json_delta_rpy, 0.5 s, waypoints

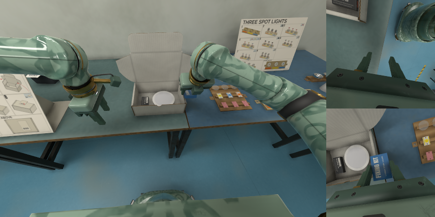R 530 -140 124, 41 -1 -91, 1 -100 2, 49. L 418 195 136, 0 0 -100, -100 1 0, 50. Base. Camera 182 -4 468, 60 -4 -80, -6 -100 0

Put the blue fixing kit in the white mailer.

{"right": {"position": {"x": 24.2, "y": 116.8, "z": -5.9}, "rotation": {"roll": 0.3, "pitch": -0.3, "yaw": 0.1}, "grip": 0.35}, "left": {"position": {"x": 0.0, "y": -0.1, "z": 0.1}, "rotation": {"roll": -0.1, "pitch": 0.0, "yaw": 0.0}}, "base": {"forward": 0.0, "left": -0.1, "turn_left": 0.0}}
